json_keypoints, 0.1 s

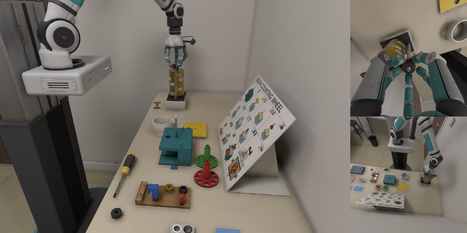R 448 377 256, 0 0 -100, -97 -24 0, 35, tips 0 -24 147, 24 -8 146, 15 21 147, -15 21 146, -23 -8 147. Base. Camera 524 -811 525, -6 90 -44, 100 6 -1
{"arm": {"points": [448.0, 377.3, 376.5, 474.4, 383.9, 256.4, 421.3, 371.0, 256.5], "thumb": [0.0, -24.3, 146.8], "index": [24.1, -7.6, 146.4], "middle": [15.3, 20.9, 147.0], "ring": [-14.8, 21.0, 146.4], "little": [-23.1, -7.9, 146.7]}, "base": [0.0, 0.0, 0.000]}

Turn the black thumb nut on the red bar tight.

{"arm": {"points": [448.1, 377.3, 376.4, 470.6, 382.3, 256.3, 425.1, 372.4, 256.4], "thumb": [0.0, -19.2, 146.8], "index": [20.1, -6.6, 146.4], "middle": [12.3, 15.9, 147.0], "ring": [-12.8, 17.0, 146.4], "little": [-18.1, -5.9, 146.7]}}
